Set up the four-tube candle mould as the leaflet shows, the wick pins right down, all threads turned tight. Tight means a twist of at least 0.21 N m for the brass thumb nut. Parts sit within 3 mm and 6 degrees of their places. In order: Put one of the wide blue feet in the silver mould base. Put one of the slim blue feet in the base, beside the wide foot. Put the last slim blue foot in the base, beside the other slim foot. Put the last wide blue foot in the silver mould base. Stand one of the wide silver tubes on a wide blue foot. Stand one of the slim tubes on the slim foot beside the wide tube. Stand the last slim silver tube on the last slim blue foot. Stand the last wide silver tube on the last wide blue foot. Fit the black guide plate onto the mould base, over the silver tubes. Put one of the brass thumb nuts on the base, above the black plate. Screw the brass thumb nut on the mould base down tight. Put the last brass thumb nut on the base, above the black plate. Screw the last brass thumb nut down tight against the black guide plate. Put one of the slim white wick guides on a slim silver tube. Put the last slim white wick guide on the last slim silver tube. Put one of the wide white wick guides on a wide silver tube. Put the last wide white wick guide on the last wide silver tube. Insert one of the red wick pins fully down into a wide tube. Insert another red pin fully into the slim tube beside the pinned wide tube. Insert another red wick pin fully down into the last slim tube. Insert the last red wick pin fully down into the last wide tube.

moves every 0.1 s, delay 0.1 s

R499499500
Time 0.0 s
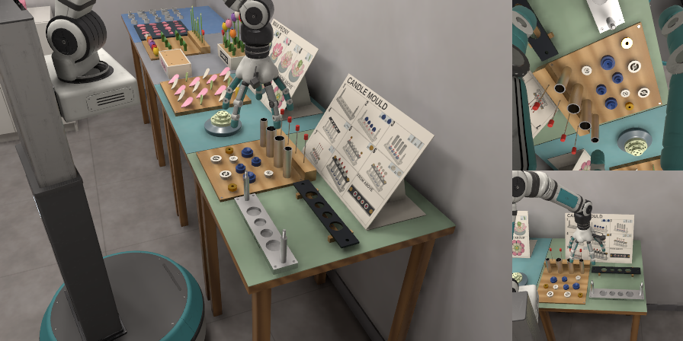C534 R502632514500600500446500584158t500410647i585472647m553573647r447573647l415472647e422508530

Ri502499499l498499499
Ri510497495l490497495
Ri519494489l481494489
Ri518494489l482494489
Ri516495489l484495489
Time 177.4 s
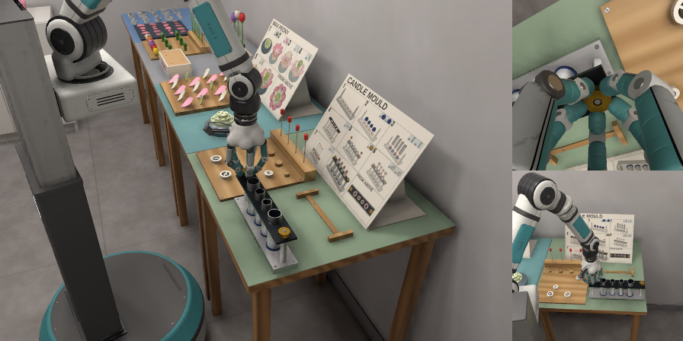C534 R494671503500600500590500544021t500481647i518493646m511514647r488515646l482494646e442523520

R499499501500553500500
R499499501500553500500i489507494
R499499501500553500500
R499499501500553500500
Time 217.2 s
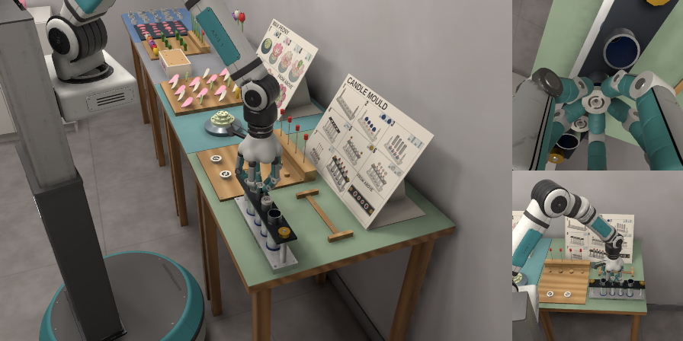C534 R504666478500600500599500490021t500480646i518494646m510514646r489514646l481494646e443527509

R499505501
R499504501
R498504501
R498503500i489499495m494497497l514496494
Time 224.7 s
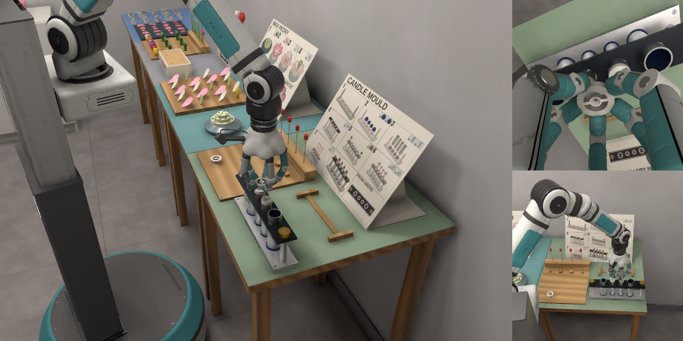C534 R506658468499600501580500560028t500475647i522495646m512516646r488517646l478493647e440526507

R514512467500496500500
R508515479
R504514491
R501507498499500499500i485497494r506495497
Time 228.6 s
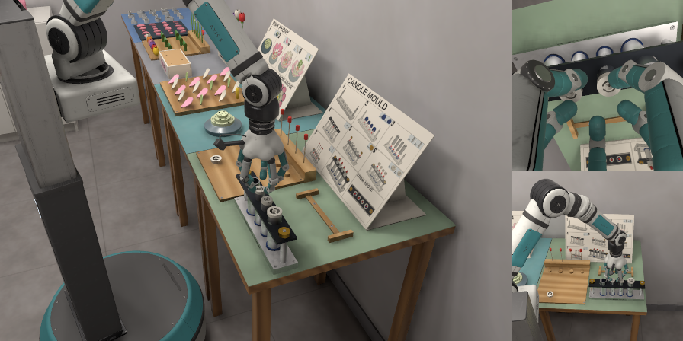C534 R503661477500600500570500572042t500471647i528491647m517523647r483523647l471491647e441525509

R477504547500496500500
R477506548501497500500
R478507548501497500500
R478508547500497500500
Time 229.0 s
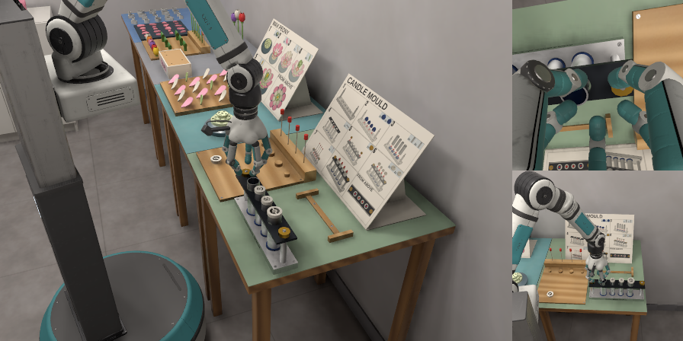C534 R494663498500600500566500575042t500471647i528491647m517523647r483523647l471491647e437519519

R478509547500496500500
R478510547501496500500
R478512546501497500500
R478513545501497500500
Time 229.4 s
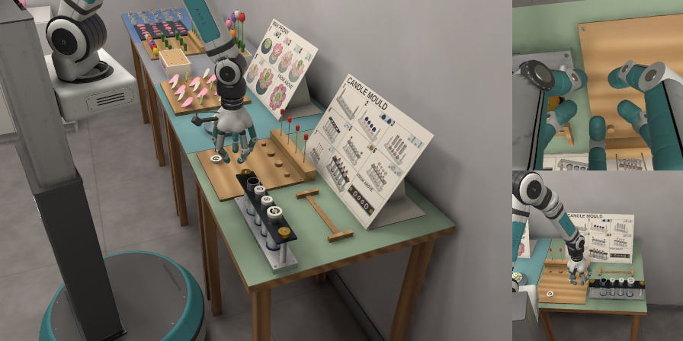C534 R484668519500600499562500579042t500471647i528491647m517524647r483523647l471491647e436516528

R479515545501497500500
R479518544500497500500
R480521543500496500500
R480524540501496500500
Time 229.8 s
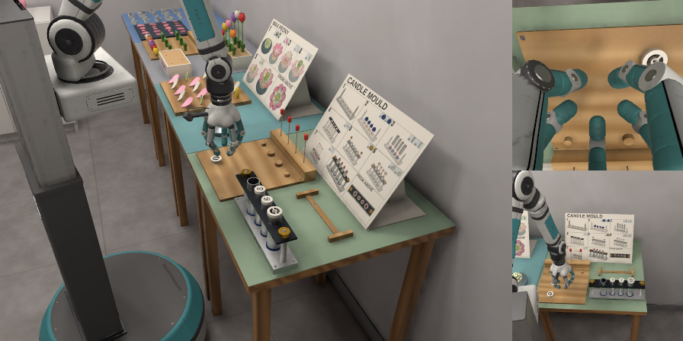C534 R476675539500600499558500581042t500471647i528491647m517524647r483523647l471491647e438517538

R484527533
R487528525
R493524515
R496517506
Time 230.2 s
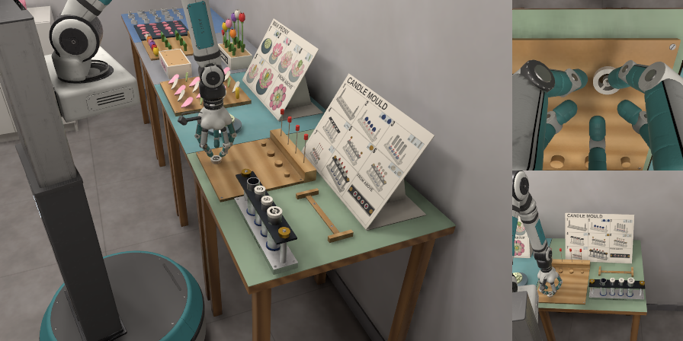C534 R469686554500600500555500583042t500471647i528491647m517524647r483523647l471491647e446525549

R498509501
hold
hold
hold
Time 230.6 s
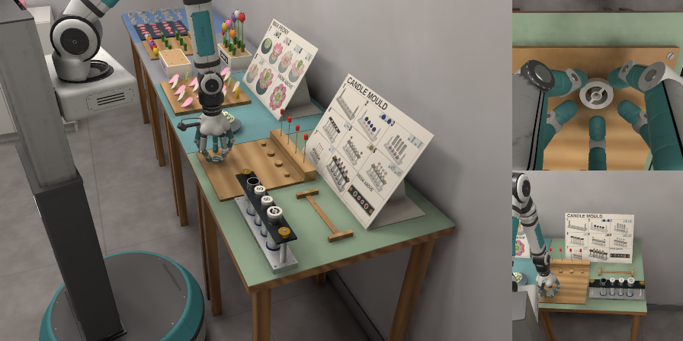C534 R468691556500600500555500583042t500471647i528491647m517524647r483523647l471491647e449529551

hold
R500499499
hold
R500499499
R500500499
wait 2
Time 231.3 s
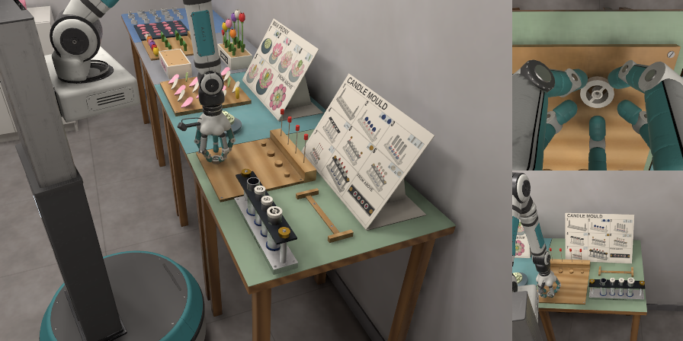C534 R468691555500600500555500583042t500471647i528491647m517524647r483523647l471491647e449529551

R500504499t500502500i498501500m499499500r501499500l503501500
R500509499t500506500i494502500m497496500r503496500l506502500
R500509499
R500506499t500506500i494502500m497496500r503496500l506502500
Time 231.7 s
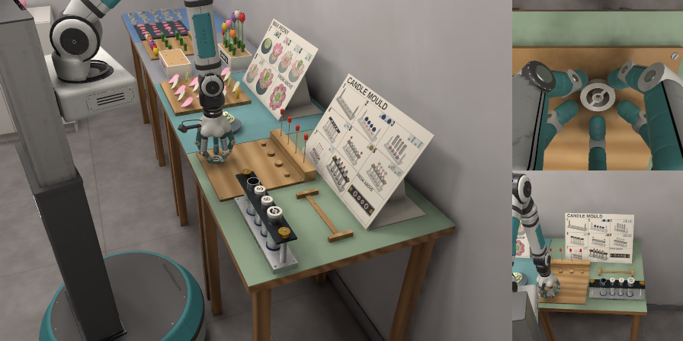C534 R468693555500600500555500583040t500473647i527491647m517523647r483523647l473491647e451531552

R500503500500501500500t500506500i494502500m497496500r503496500l506502500
Rt500506500i499500500m497496500r501500500l506502500
R499500499t500502499i496501498m498497499r502497499l504501498
R499499499t500505497i491503495m495493496r505493496l509502495
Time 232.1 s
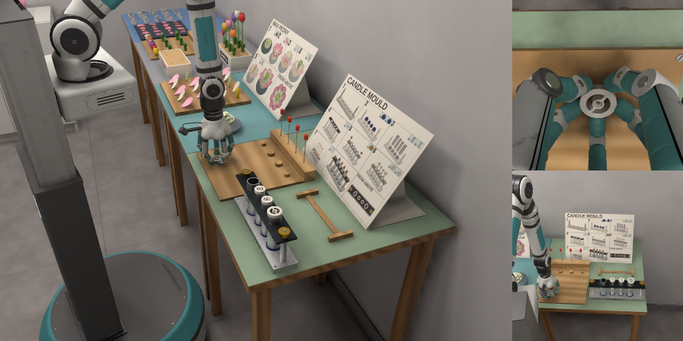C534 R469695555500600500556500583031t500478648i523493648m514519647r485520647l478493648e452532552

R500492498t500508495i486505493m492489493r508488493l513503492
R501483496t500509495m492489493
R505474487500505500500l513504493
R509469477500511500500
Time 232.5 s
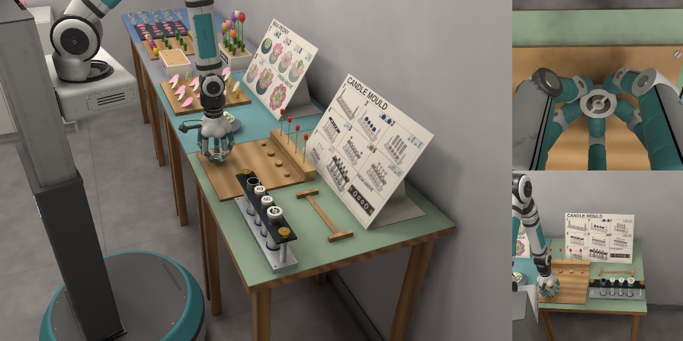C534 R469692555500600500556500583029t500479647i522493647m513519647r486519646l479493647e450529551

R514468467500515500500t500508496m493490494r509491494
R518470461500518500500
R520473458500519500500
R521476456500519500500
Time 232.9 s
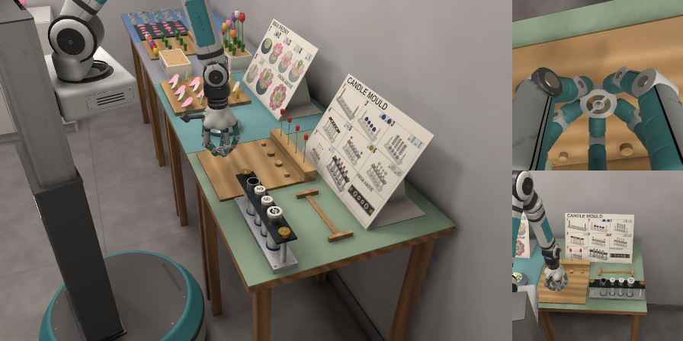C534 R475679542500600500572500569029t500479646i522493647m514519647r486519646l479494647e441520540

R520478455500519500500
R521480455499519500500
R521482454499519500500
R522484454499519500500m492490493r508490494l512502494
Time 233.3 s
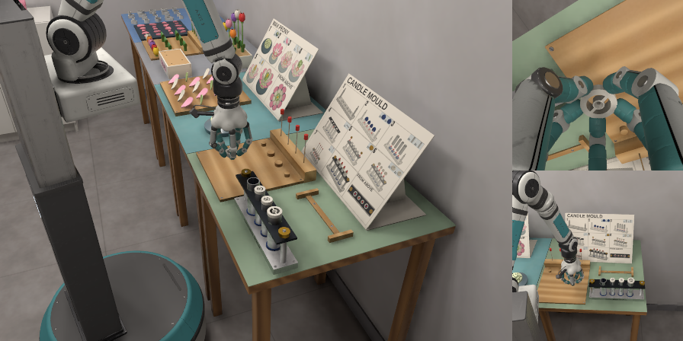C534 R484669522500600501589500546029t500479646i522493647m514519647r486519646l479494647e436516530

R522486453500520500500
R521489453500519500500
R519494456499514500500i488506494
R517498462499509500500
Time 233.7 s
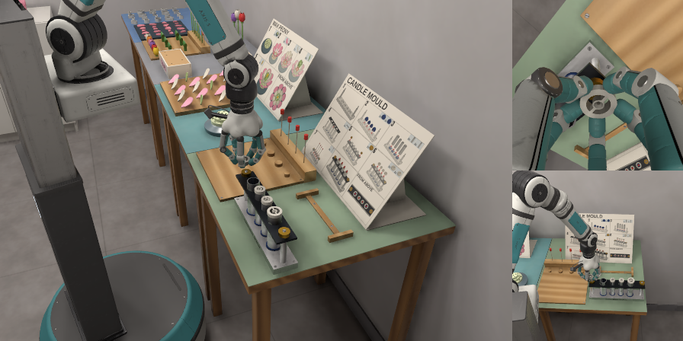C534 R493663502500600501598500518029t500479646i522493647m513519646r486519646l479493647e436518520

R512504473499505500500
R507508485
R503506494
R500502499
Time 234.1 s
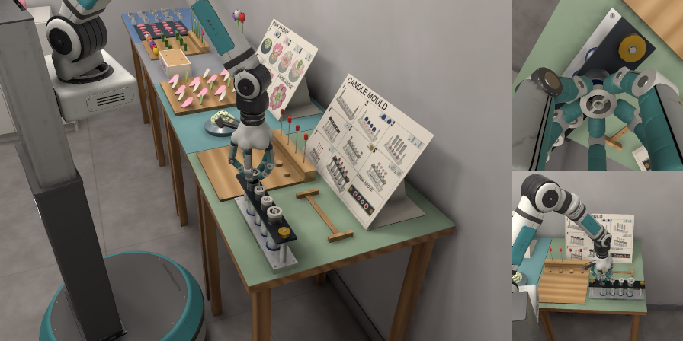C534 R499665489500600500600500509029t500479646i522493647m513519646r486519646l479493647e440523514

hold
hold
hold
hold
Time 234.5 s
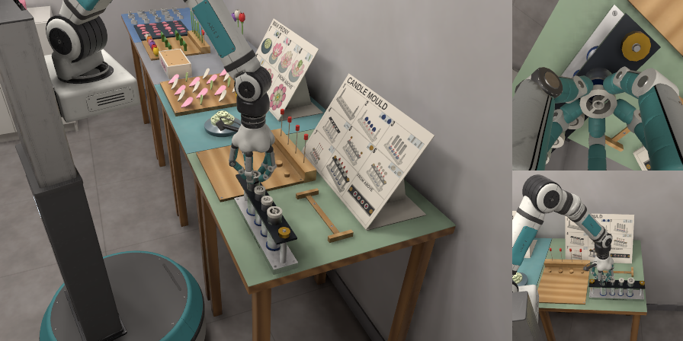C534 R499665489500600500600500509029t500479646i522493647m513519646r486519646l479493647e441523514

R499499501r509491494l512503494
hold
R499499501
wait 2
R498502500
R498505499
R498506499501499500500
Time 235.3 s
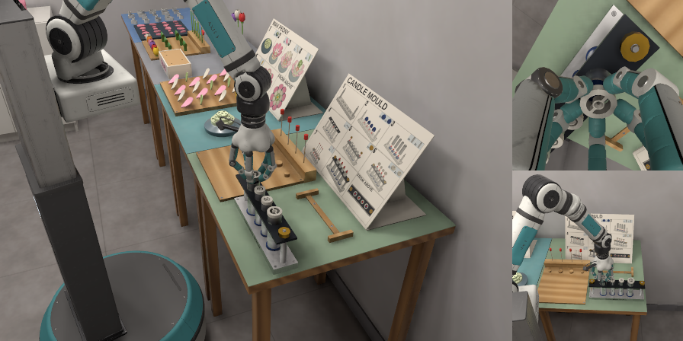C534 R499666489500600500600500509029t500479646i522493647m513519646r486519646l479493647e441523514

R499505500
R499504500500500500500
R499503501
R498502501
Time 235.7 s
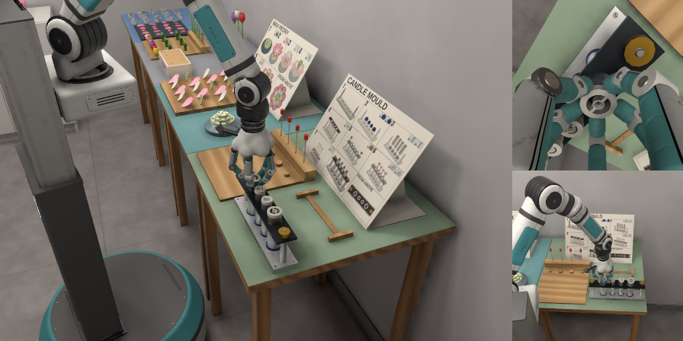C534 R499668489500600500600500510029t500479646i522493647m513519646r486519646l479493647e442525513

hold
Ri488506493m493489494r510492494
R499500500
Rt500506497i491505495m495492496r507493496l509502496
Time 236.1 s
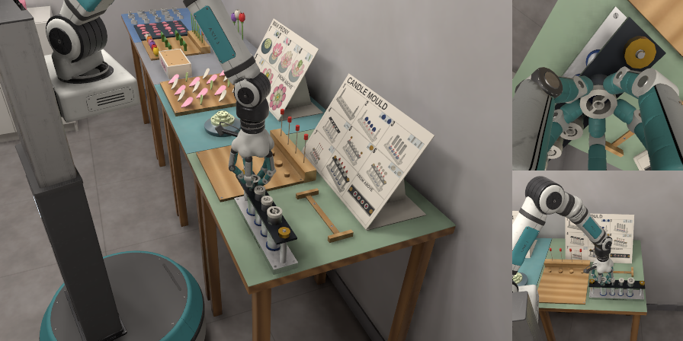C534 R499669489500600500600500510029t500479646i522493647m513519646r486519646l479493646e442525513

Rt500502499i497502499m498497499r502497499l503501499
Rt500499500i500500501m500501500r499500500l500499500
Ri501500500l499500500
Rt500499500r499501500l499500500
Rt500499500i501500500m500501500l499500500
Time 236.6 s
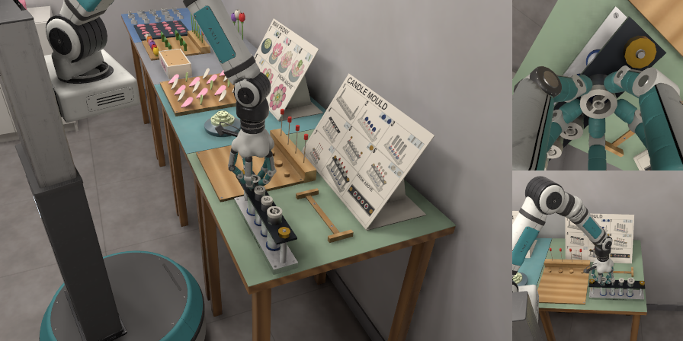C534 R499669489500600500600500510032t500477647i523492647m514520646r485520647l477493647e442525513

Rt500497500i503499500m502502500r499503500l497499500
Rt500496500i505499500m503504500r498504500l496498500
Rt500496500r498503500
Rt500497500i502499500m501502500r499501500
R499498500m500499500
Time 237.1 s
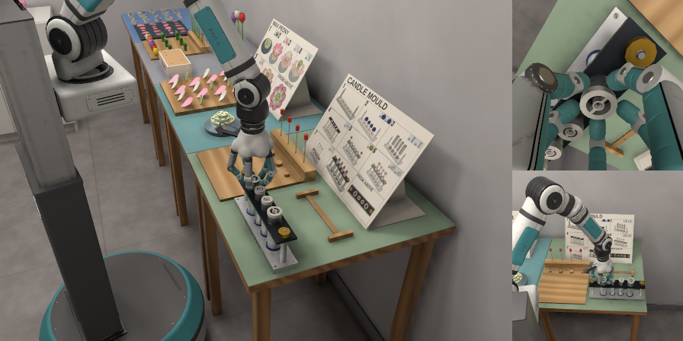C534 R499669489500600500600500510040t500473647i527492647m517523646r483523647l474492647e443525513

R499491500m500499500
R500484501
R503481506
R508481513
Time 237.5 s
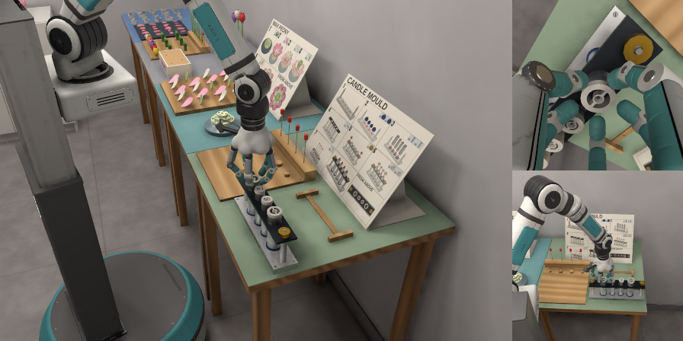C534 R499666489500600500600500510041t500472647i527491647m517523646r483523647l473491647e441523514

R516481523
R522484532
R526487537
R528490539
